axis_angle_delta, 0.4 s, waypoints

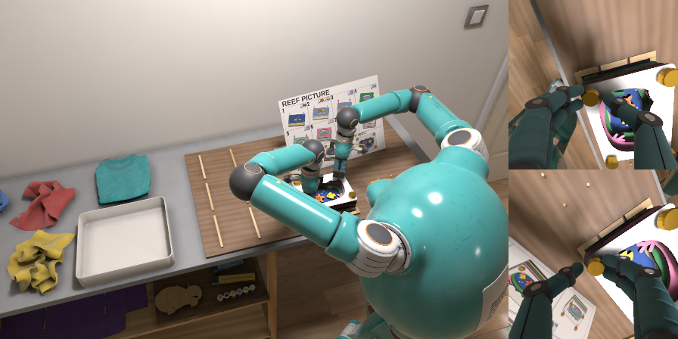R 383 -156 101, -1 1 -100, -47 88 1, 26, tips 0 -23 145, 12 21 146, -12 21 146. L 369 42 102, 0 0 -100, 66 -75 0, 26, tips 0 22 145, 12 -21 147, -12 -22 146. Base. Camera -181 785 1174, 52 -48 -71, -70 -71 -4

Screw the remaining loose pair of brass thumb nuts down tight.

right position: 0.2 0.1 -0.1; rotation: 0.01 -0.01 1.00 55.0; gripper: 2.6; thumb: 0.0 0.1 0.0; index: 0.0 0.0 0.0; middle: 0.0 0.0 0.0
left position: 0.0 0.3 -0.1; rotation: 0.00 0.00 1.00 54.8; gripper: 2.6; thumb: 0.0 0.0 0.0; index: 0.0 0.1 0.0; middle: 0.0 0.0 0.1
base: 0.0 0.0 0.0
